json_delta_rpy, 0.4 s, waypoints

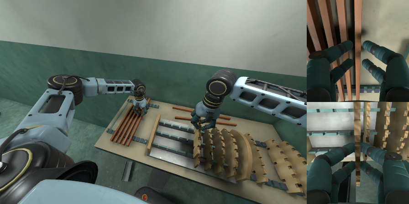R 452 -52 221, 0 -3 -100, 13 -99 3, 2, tips 19 -9 130, 19 9 130, -19 9 130, -19 -9 130. L 517 303 59, 0 -1 -100, 13 -99 1, 15, tips 19 15 131, 19 -16 131, -19 -16 131, -19 16 131. Base. Camera 129 35 619, 65 29 -70, 41 -91 0

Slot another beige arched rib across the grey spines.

{"right": {"position": {"x": -4.0, "y": 20.2, "z": -59.1}, "rotation": {"roll": 0.5, "pitch": -0.1, "yaw": 0.0}, "grip": 0.00, "thumb": {"thumb_x": 0.0, "thumb_y": 20.8, "thumb_z": -11.2}, "index": {"index_x": 0.0, "index_y": -32.3, "index_z": -21.6}, "middle": {"middle_x": 0.0, "middle_y": -31.3, "middle_z": -20.5}, "ring": {"ring_x": 0.0, "ring_y": 30.9, "ring_z": -21.2}}, "left": {"position": {"x": -0.1, "y": -0.2, "z": 0.1}, "index": {"index_x": 0.0, "index_y": -0.1, "index_z": -0.1}, "middle": {"middle_x": 0.0, "middle_y": -0.1, "middle_z": 0.0}, "ring": {"ring_x": 0.0, "ring_y": 0.1, "ring_z": -0.1}}, "base": {"forward": -0.2, "left": 0.0, "turn_left": 0.0}}
